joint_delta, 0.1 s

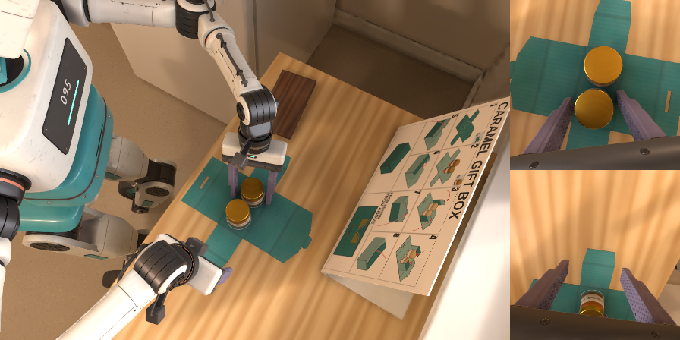R joints 124 70 -123 123 -78 70 -11, 397 -259 66, 12 22 -97, -86 50 0, 85. L joints 79 5 -76 73 87 -83 -36, 482 -95 25, -6 -33 -94, -98 19 0, 72. Torso joints 311. Base. Camera 526 -416 925, -4 39 -92, 100 3 -3

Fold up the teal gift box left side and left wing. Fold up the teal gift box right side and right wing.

R464396484478480489566500 L524504485481498453419513 B500500500
